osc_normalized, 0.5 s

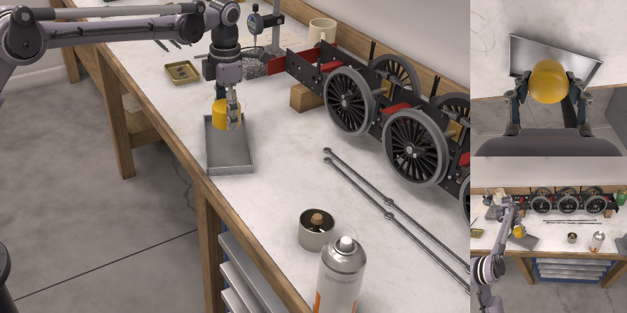R 582 105 75, -1 0 -100, -15 -99 0, 64. Camera 179 -702 654, 37 70 -61, 88 -47 -2

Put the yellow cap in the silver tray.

[-0.002, 0.036, -0.105, 0.007, -0.007, -0.002, -0.02]
